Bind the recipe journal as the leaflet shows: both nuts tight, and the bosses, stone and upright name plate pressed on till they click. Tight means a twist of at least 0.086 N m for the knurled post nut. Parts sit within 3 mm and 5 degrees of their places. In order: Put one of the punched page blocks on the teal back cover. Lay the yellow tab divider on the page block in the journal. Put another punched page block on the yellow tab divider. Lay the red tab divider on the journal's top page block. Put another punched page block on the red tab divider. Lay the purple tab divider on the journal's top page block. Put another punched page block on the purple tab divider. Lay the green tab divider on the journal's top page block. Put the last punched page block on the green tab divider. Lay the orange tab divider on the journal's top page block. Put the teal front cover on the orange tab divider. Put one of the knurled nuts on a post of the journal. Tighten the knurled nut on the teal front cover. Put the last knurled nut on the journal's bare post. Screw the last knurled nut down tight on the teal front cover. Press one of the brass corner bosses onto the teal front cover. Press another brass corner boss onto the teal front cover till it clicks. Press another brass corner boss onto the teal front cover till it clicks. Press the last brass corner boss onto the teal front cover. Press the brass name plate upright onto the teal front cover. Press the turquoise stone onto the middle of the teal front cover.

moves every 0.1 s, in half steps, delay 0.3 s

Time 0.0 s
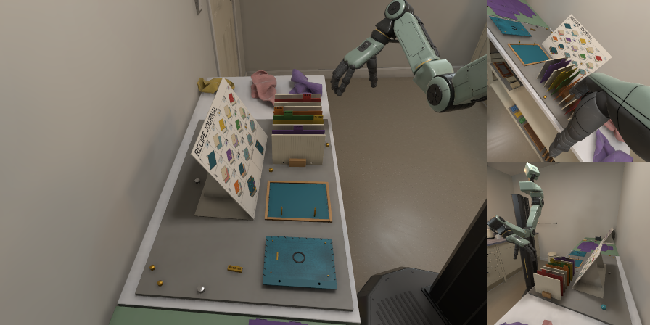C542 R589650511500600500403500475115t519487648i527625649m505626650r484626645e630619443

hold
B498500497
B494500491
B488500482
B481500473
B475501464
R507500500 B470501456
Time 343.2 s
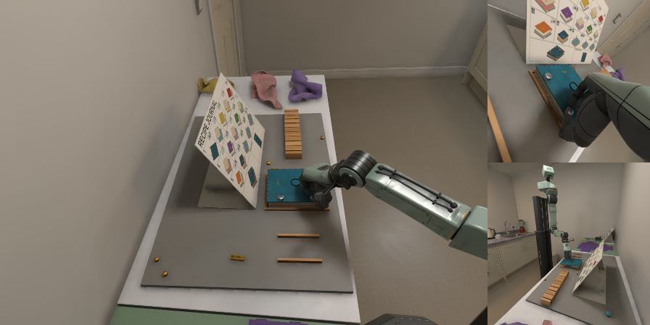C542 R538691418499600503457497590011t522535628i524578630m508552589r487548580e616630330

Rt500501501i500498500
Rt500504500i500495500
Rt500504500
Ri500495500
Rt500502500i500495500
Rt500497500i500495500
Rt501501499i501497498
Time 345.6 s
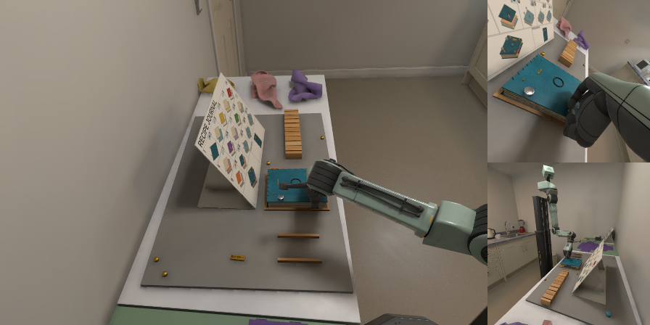C542 R537690418500600504529497596003t516540627i524571631m508554576r487550568e605629338

R504500495498538499500t509520490
R504500495498510499500t510518491i504483489
Rt510521489i504481487
hold
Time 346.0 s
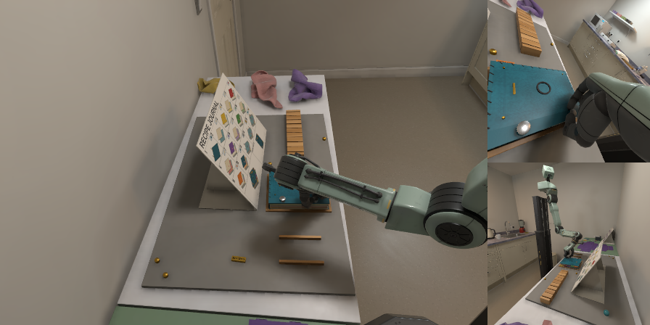C542 R538691417502600503578497562001t517541627i524569631m508554576r487552567e588625348

Rt506512495i502489494
Rt500501500i500499500
Rt499499500i499501500
Rt499499500
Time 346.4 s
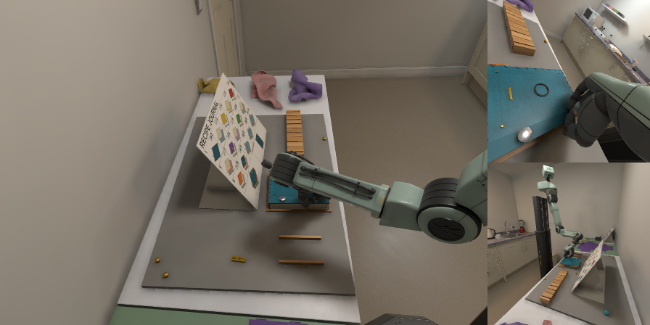C542 R538691417503600502581496559001t518541628i526569631m508554576r487552567e587624349

Rt499498500i499502500
Rt500498500i499502500
Rt500495500i499506500
Rt502492502i498512500m500499506r500498505
Rt504493501i498514500m500498509r500496508
Ri499508500m500499510r500497508
Rt503499500i500501500m500500507r500499507
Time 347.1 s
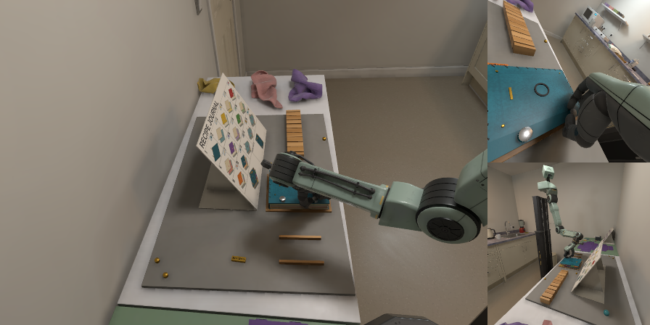C542 R538691417503600502581496559005t517538628i524571630m508554576r487552567e587624349

Rt502500500m500501505r500500505
R500494500
R500482500
R500476500
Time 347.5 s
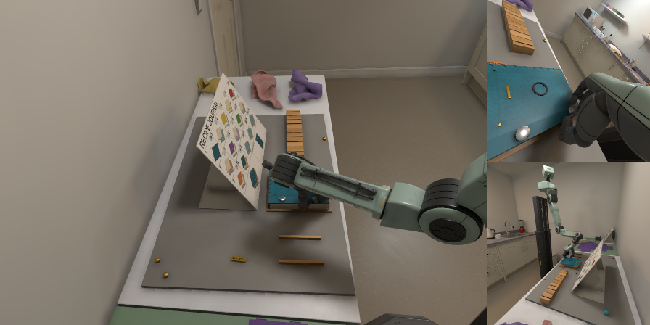C542 R538691416503600502581496559017t521531629i523583630m508552586r487549576e587624348

R500478500
R500486500
R500494500
R500498500
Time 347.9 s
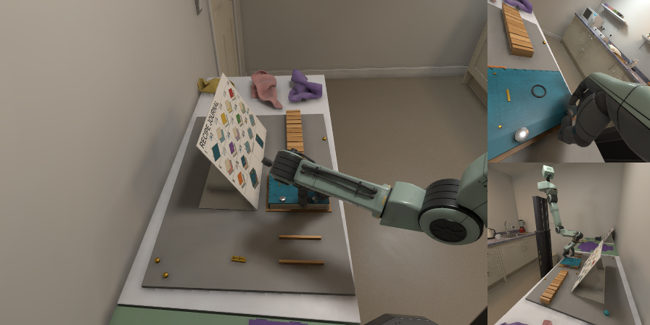C542 R538687416503600502581497559017t522531629i523581630m508553589r487549579e587624348

hold
hold
hold
R492486514500492500500t500501500i500499500
R483468532500482500500
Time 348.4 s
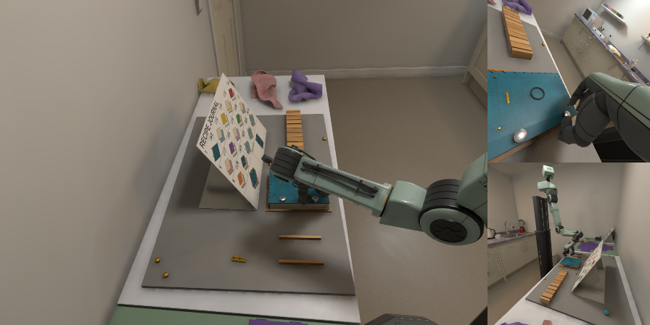C542 R538685416503600502581497559017t522531629i523581630m508553589r487549579e587624348

R476454547499472502500t500503499i500497499m500500499r500500499
R473448555500466500500t501500500i500499500m499500500r500500501
R469444560500464500500t500502499i500497499m500500499r500500499
R468442561500462500500t500500501i500500501m500500501r500500501
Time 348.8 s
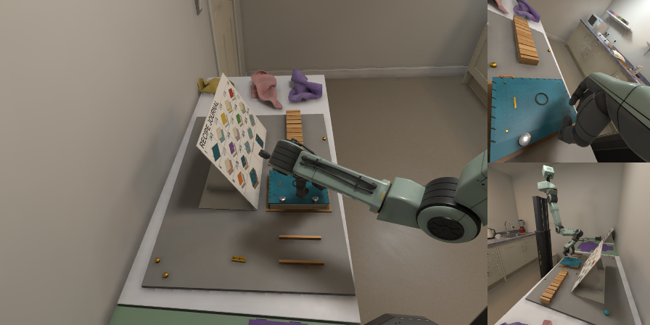C542 R536681421502600502575497566015t522532629i523581630m508553589r487549579e587624349

R469442560502462501500t500501500i500498500
R469442560502464501500i500501501
R469440560502464501500
R469442560502462501500i500501500
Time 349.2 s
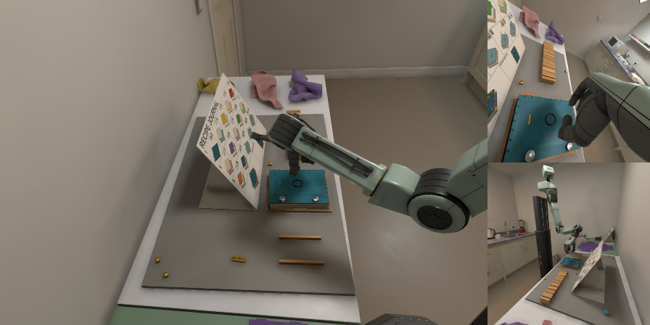C542 R529668434502600502553497584013t522534629i523579630m508553589r487549579e584622354

R469442560502462501500
R469442560502464501500
R468442561502464501500
R469442560502462501500
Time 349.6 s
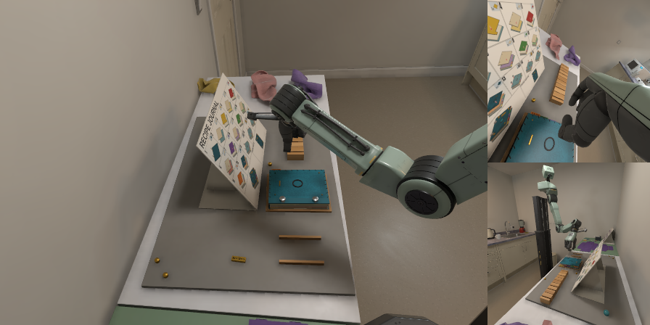C542 R522655448501600502527497596013t522534628i523579631m508553590r487549580e581619360

R470444558502464501500
R473448555502468501500
R478460541499474502500
R485472526499482502500
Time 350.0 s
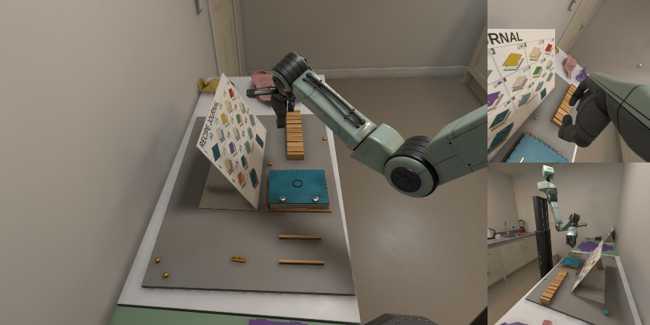C542 R515642461501600503499497600013t522534628i523579630m508553590r487549580e577614369

R493486512
R499496502502498501500
hold
hold
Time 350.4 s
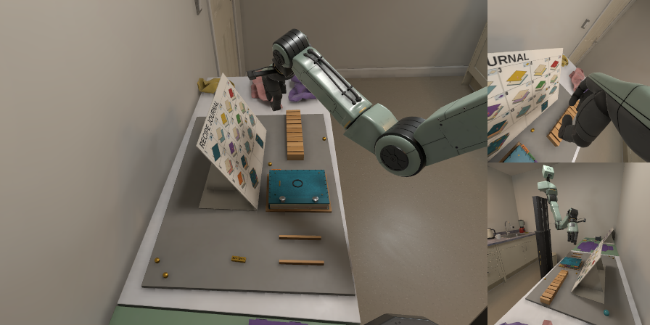C542 R511634469500600502482498598013t522534628i523579630m508553590r487549580e574608378

hold
R500506500
R500514500e500514500
R500524500e500528500
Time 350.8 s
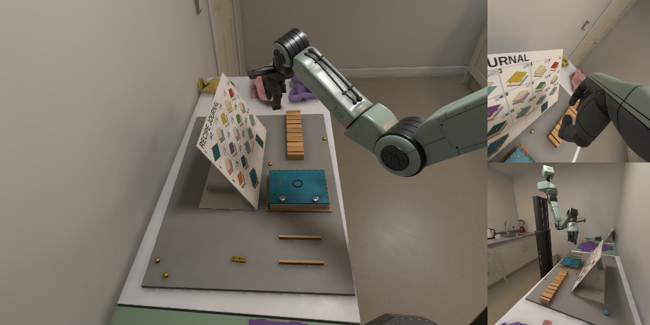C542 R511634469500600503481497598013t522534628i523579630m508553590r487549580e574608378

R500534500e500536500
R500540500e500540500
R500550500e501544498
R500552500e502544497
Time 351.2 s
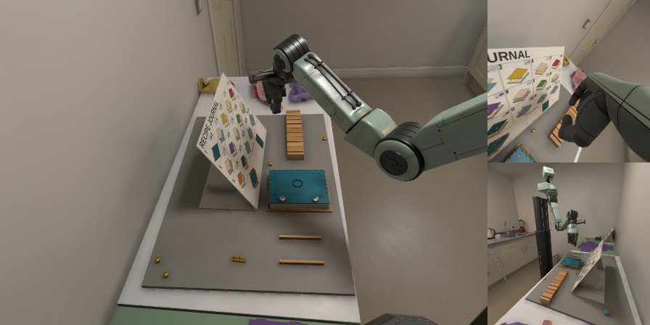C542 R511639469500600503481497598013t522534628i523579630m508553590r487549580e574611378

R501544498e501542498
R501538498e500540500
R498540499e500540500
R498540499e500540500
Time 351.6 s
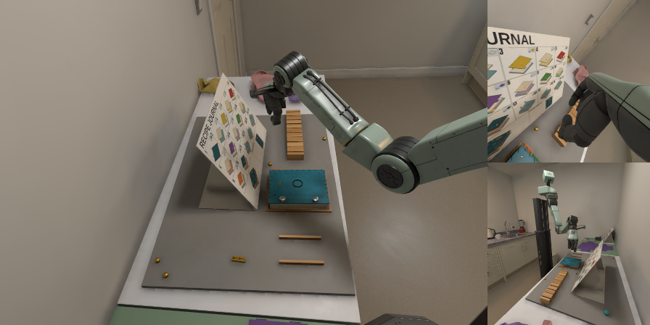C542 R511649470500600503481497598013t522534628i523579630m508553590r487549580e574621378

R500538500e500540500
R500540500e500540500
R500538500e500540500
R500540500e500540500
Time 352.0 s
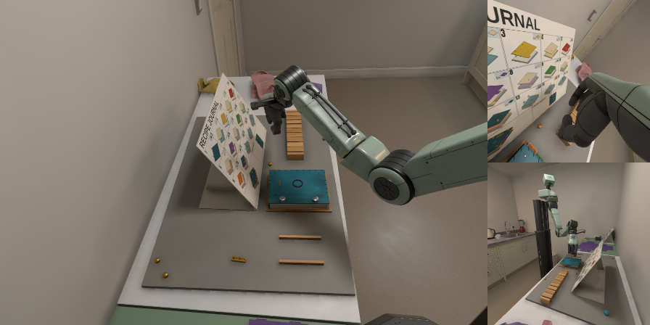C542 R511658469500600503481497598013t522534628i523579630m508553590r487549580e574630378

R500538500e500540500
R500540500e500540500
R500540500e500540500
R500540500e500540500
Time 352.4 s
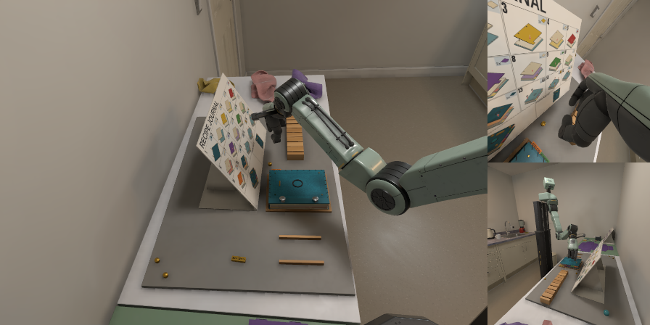C542 R511667469500600503481497598013t522534628i523579630m508553590r487549580e574639378

R501538498e500540500
R501540498e500540500
R500540500e500540500
R500538500e500540500
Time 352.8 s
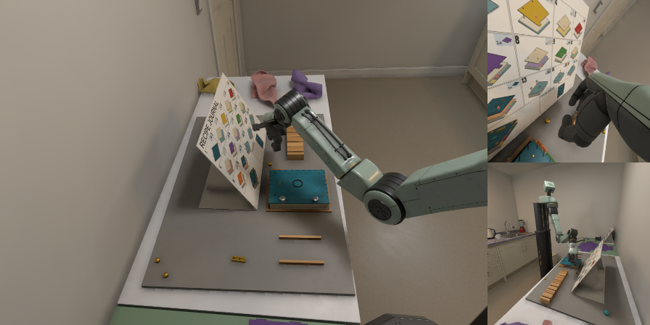C542 R511676469500600503481497598013t522534628i523579630m508553590r487549580e574647378

R500538500e500540500
R500536500e500540500
R500530500e498538503
R500520500e498530503
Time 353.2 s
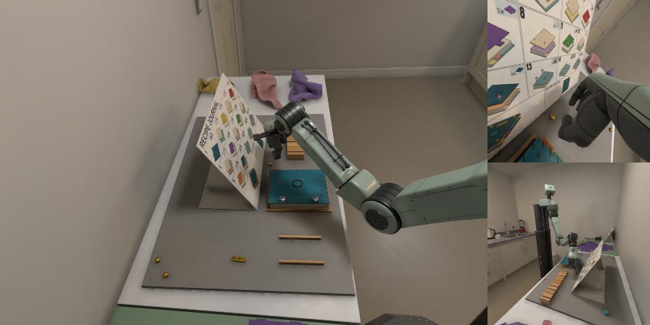C542 R511685469500600503481497598013t522534628i523579630m508553590r487549580e574656378

R500510500
hold
hold
hold
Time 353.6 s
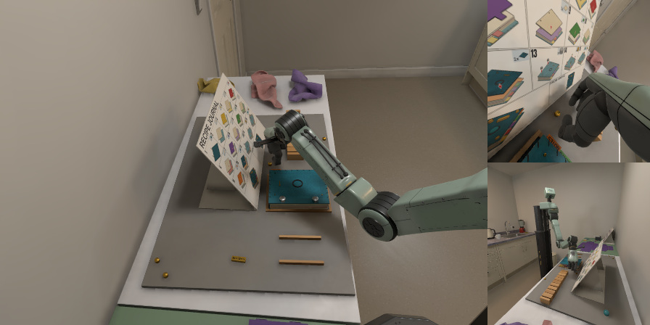C542 R511691469500600503481497598013t522534628i523579630m508553590r487549580e574664378

R498504499
R491514498
R487524497
R487528497
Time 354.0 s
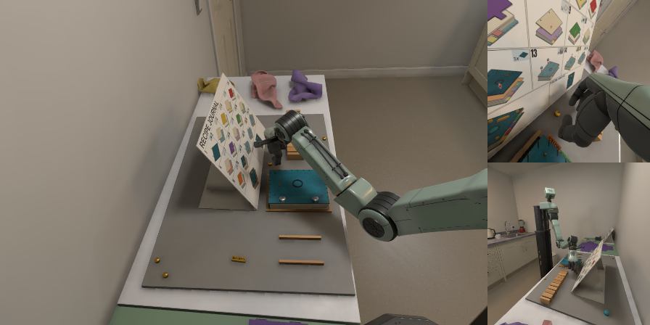C542 R511691469500600503481497598013t522534628i523579630m508553590r487549580e574665378

R490526497
R495522496
R500518497t500498501
R500512497
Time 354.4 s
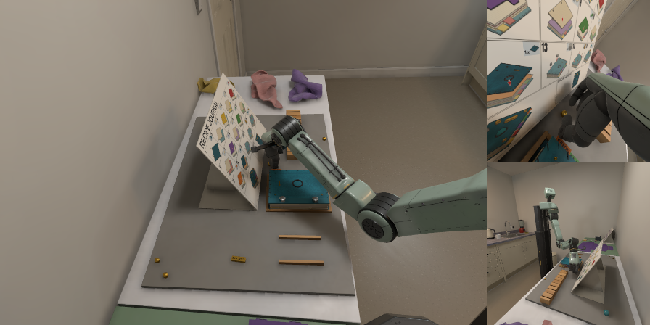C542 R508696469500600503481497598012t522534628i523579630m508553590r487549580e573665377

Rt500497501
hold
Rt501497501
Rt501499501i500498500
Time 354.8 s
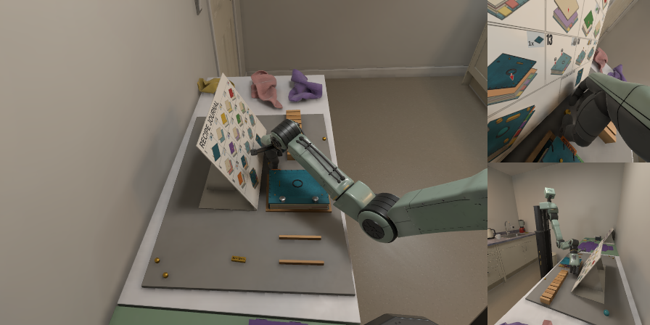C542 R508698469499600502481497598012t522535628i523579630m508553590r487549580e574665377

Rt500503500i500495500
hold
Rt501503500i501495500
Rt501502500i501495500
Ri501495500
Rt500501500i500495500
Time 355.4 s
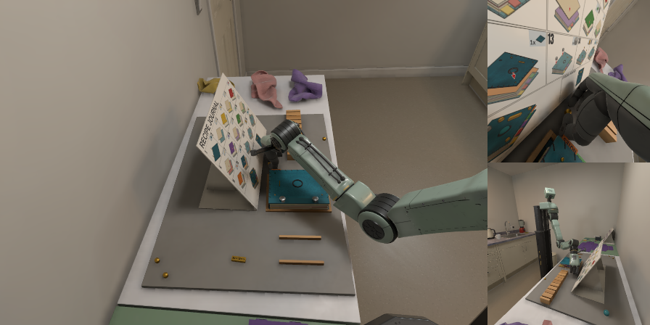C542 R508699469500600502481497598007t522538628i524575631m508553590r487549580e574665377

Rt500502500i500495500
Rt500503500i500495500
Rt500499500i500499500
Rt500501499i500499499m500500498r500500498
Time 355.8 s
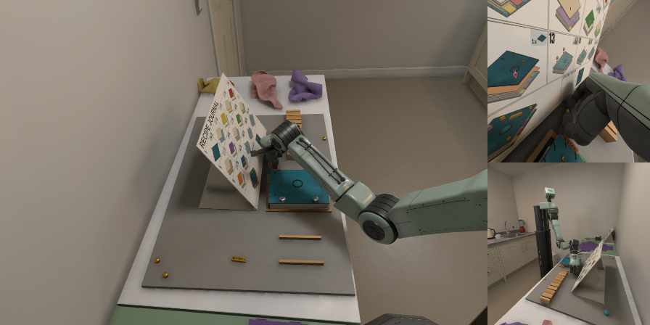C542 R508699469500600503481497598002t522540628i524569631m508553590r487549580e574665377

Rm500499496r500500496
Rt500504499i500497499
Rm500500496r500500496
Rm500500497r500501497
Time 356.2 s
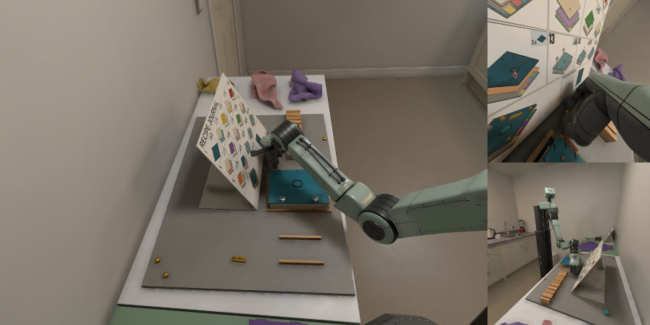C542 R508699469500600503481497598001t522540629i524568631m508553589r487549579e574665377

Rm500501497
hold
hold
R500492500
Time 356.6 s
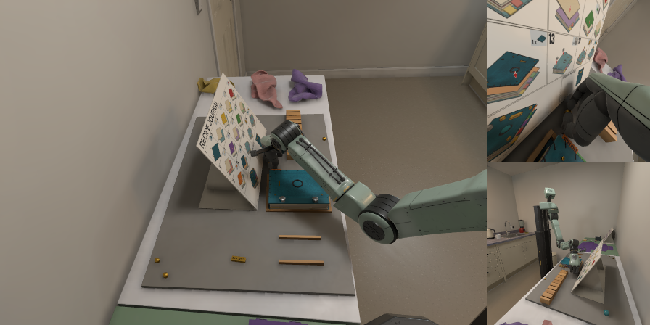C542 R508699469500600503481497598001t522540629i524568631m508552583r487549574e574665377

R500480500
R502472497
R504468488501500498500
R508462466502502497500
R512456446502502497500
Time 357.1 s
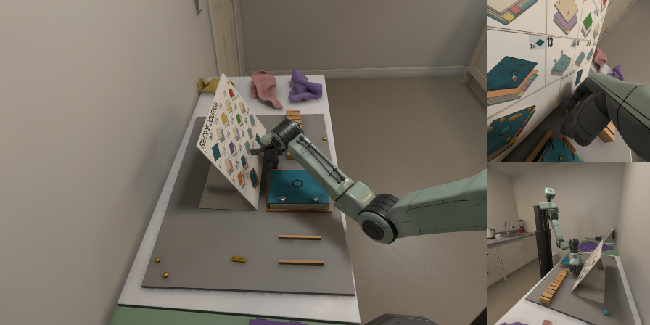C542 R508697469500600503481497598001t522541629i524568631m508553583r487550574e573665377

R517462432500502500500
R521474430498502503500
R519492446496498502500
R516504467
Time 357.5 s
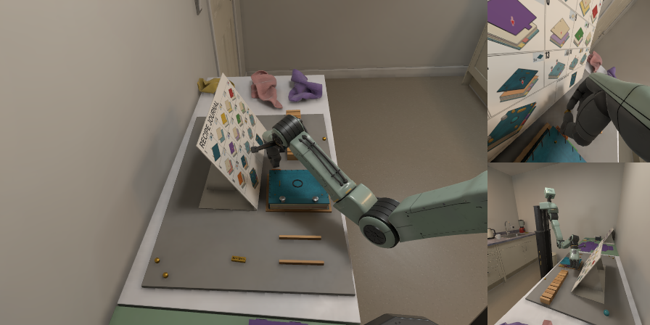C542 R510688462501600505482495598001t522541629i524568631m508553583r487550574e574667374

R509506485496498499500
hold
hold
R491506498
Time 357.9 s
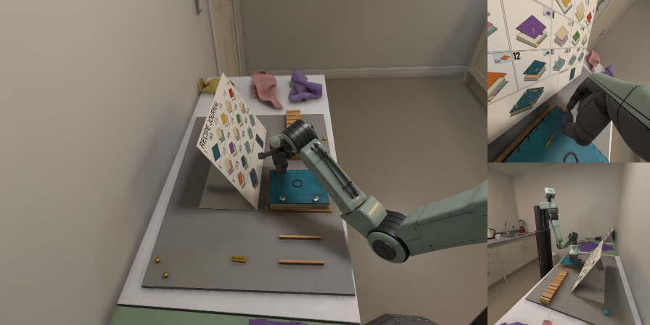C542 R514685450499600504482496598001t522541629i524568631m508553583r487550574e578672367

R482512497
R485512496
R492510497
R497510498
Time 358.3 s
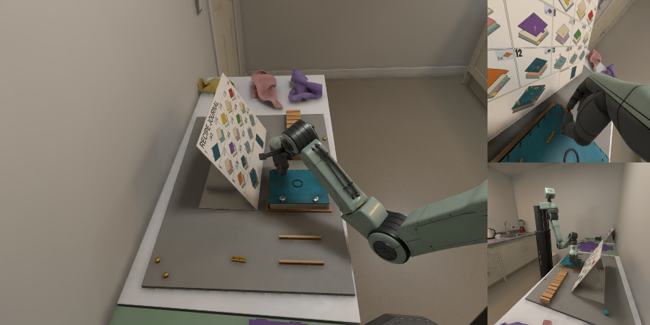C542 R513686449499600502481498598001t522541629i524568631m508553583r487550574e578672367

R498508499
R500506500
hold
hold
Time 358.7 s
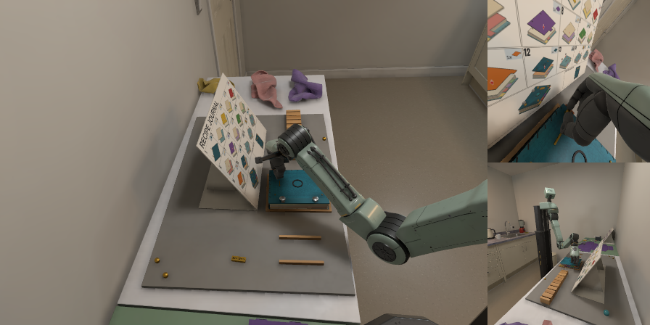C542 R511689449499600502482497598001t522541629i524568631m508553583r487550574e577672366

hold
R500510500t502505499i501495498
R498516499t502511495i502489494
R498520499t503519491i503483490m500500498r500500498
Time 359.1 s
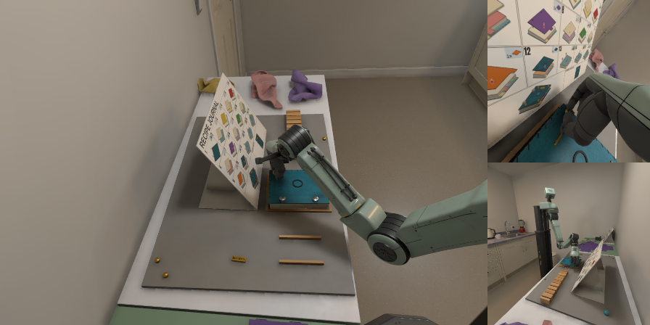C542 R511689449499600502481497598000t522541629i525567631m508553583r487550574e577672366

R498524499i504483489m500500497r500501497
R498524499i504482489m500500497
Rt502520490m500500497r500501498
Rr500500498
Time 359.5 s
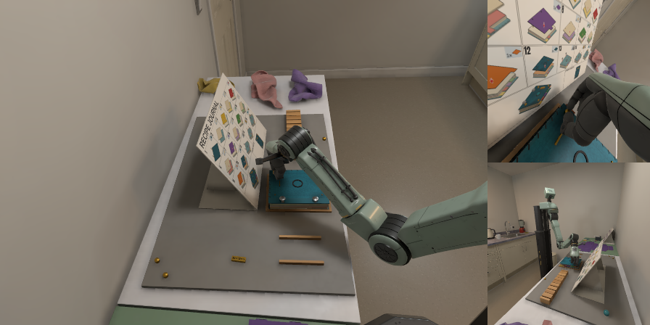C542 R511689449499600503482497598000t522541628i525567631m508553582r487550573e578672366

Rt503521489i504481488r500500498
Rm500501499
R500512500t503517492i504484491m500501498r500501498
R498502499t502513495i502488494
R500494500t502509496i502491495m500500498
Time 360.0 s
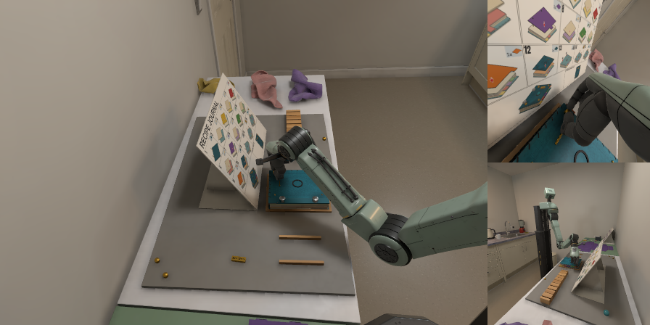C542 R511690449498600503482497598000t522541628i525567631m508553578r487551569e578672366

R500488500t502507497i502493496
R500488500t501505497i501495497
Rt501505498
Rt500504498i500496498m500500501r500500501
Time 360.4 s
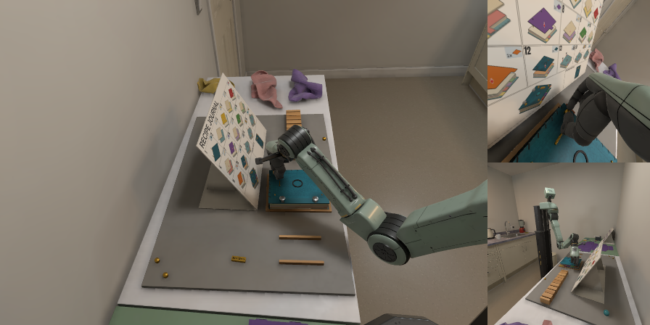C542 R511689449499600502481498598001t522541629i524567631m508554576r487552567e577672366

Rm500500502r500499502
Rt500503499i500498499
R500502497t501500500i500501500
R501510498t500496501i499506501m500499506r500499504
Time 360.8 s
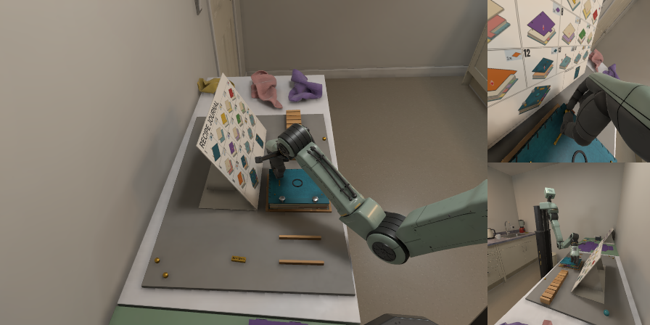C542 R511688449499600502481498598001t522541629i525567631m508554575r487552567e577672367

R500510500t500493501i499509501m500500505r500499506
R500504500t500491500i499512500m500499508r500498508
R500490500t500491500i499510500m500499506r500499506
R500478500t500495500m499499506r500499504
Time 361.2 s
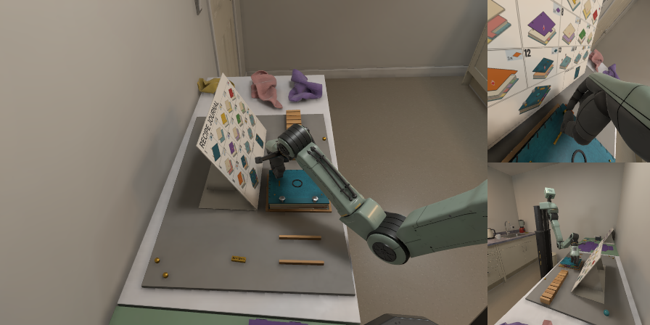C542 R511688449499600503481497598000t522542629i525566630m508553578r487550570e577672366

R500482500t500499500r500500502
Rm500500502
Rr500500501
hold
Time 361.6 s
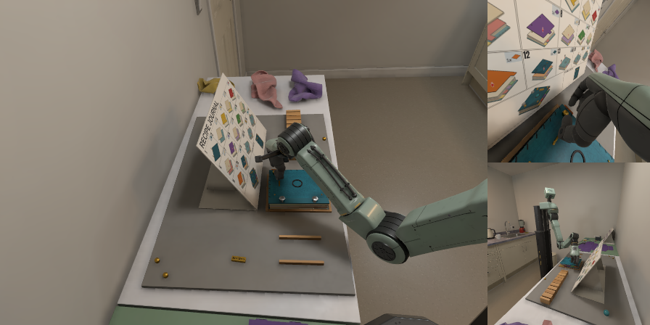C542 R511687449499600502481498598014t522532629i523579631m508552587r487548578e577671367

R503500502
R520500513500502500500
R539500528497506500500
R559500545494510501500
R569502558497512500500
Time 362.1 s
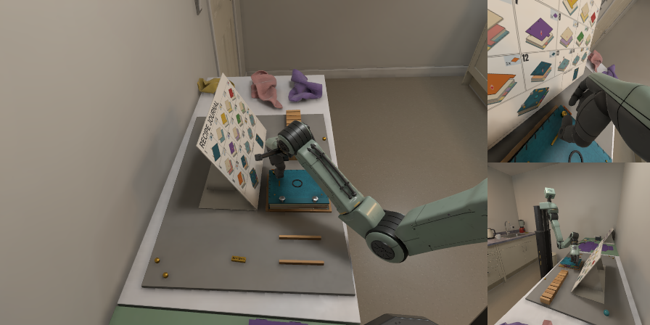C542 R511686449499600502481498598013t522533629i523579631m508552589r487548580e577671367

R571504565498512499500
R570506569500510497500
R567508570502510497500
R565510570505512496500
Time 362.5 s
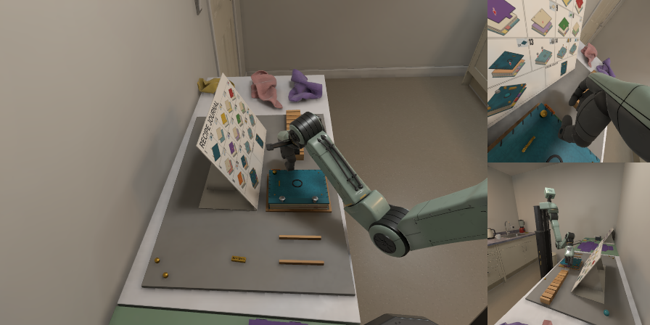C542 R523686458499600500488500599013t522533629i523579631m508552589r487548580e580671372

R565508573505514496500
R565506573507514498500
R569506571506514499500
R570504569503514500500
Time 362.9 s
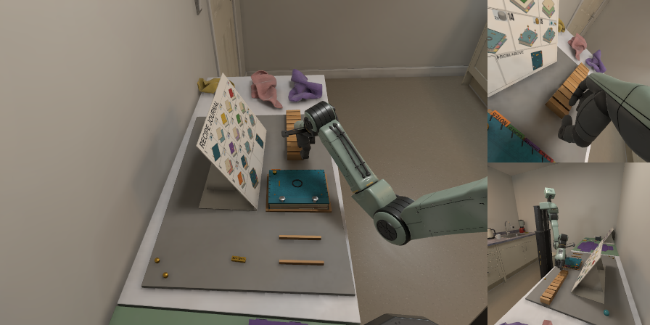C542 R538688474501600501496500600013t522533629i523579631m508552589r487548580e585669379

R567504564502514501500
R562504558503514502500
R547506541502512501500
R530506526502508501500
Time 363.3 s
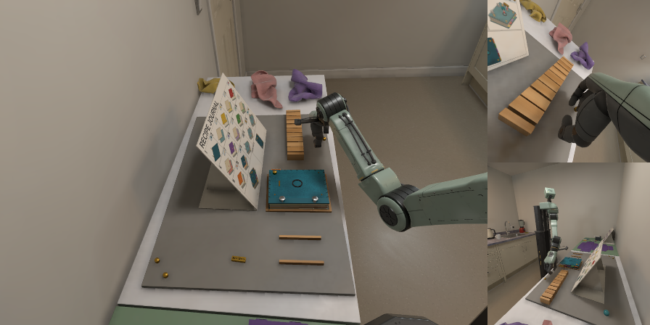C542 R553689490502600502507497600013t522533629i523579631m508552589r487548580e589666386

R513504513
hold
hold
hold
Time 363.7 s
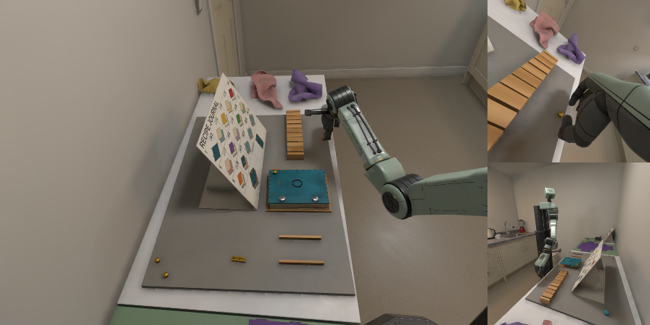C542 R564691500501600503515497599013t522533629i523579631m508552589r487548580e592663392

hold
hold
R500498500
hold
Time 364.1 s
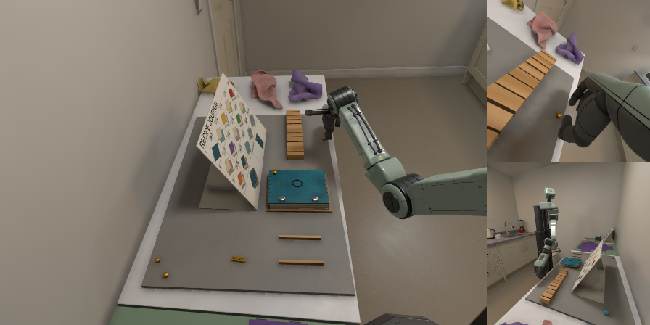C542 R564691500501600503516497599013t522533629i523579631m508552589r487548580e592663392

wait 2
R496512499
R493526500
R494530498
R496524499
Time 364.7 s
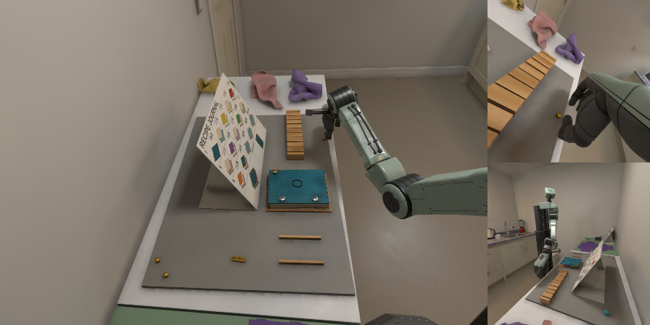C542 R564691500501600503516497599013t522533629i523579631m508552589r487548580e592663392

R497518500
R500514500
R500508500
hold
